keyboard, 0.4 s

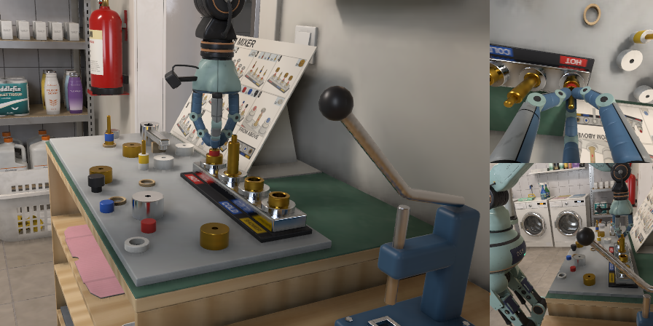R -44 232 933, 1 100 0, -10 0 99, 2, tips 0 -9 146, 8 4 146, -8 4 146. Base. Camera 325, 1 28 96, 100 -5 0

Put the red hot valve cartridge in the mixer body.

> z5 thumb 0 -16 7 index 19 12 11 middle -18 10 10
